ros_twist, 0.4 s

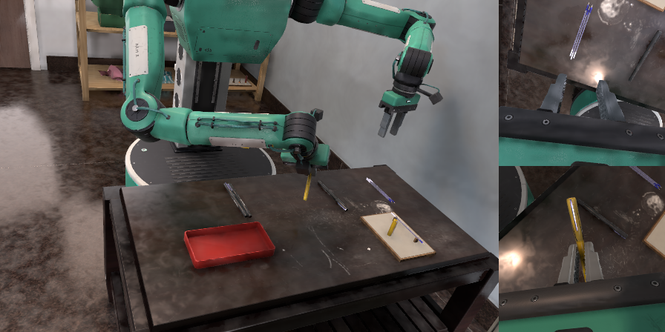R 522 111 112, -35 55 -76, 65 73 22, 9. L 461 392 189, 0 -1 -100, 18 -98 1, 42. Base. Camera 1274 -465 641, -76 40 -51, 37 91 17

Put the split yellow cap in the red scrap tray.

right_twist: {linear: {x: -0.035, y: -0.061, z: 0.011}, angular: {x: 0.49, y: 0.88, z: -0.84}}
right_gripper: {position: 0.000}
left_twist: {linear: {x: -0.002, y: -0.095, z: -0.001}, angular: {x: 0.00, y: -0.21, z: -0.10}}
left_gripper: {position: 0.042}
cmd_vel: {linear: {x: 0.000, y: 0.000}, angular: {z: 0.000}}
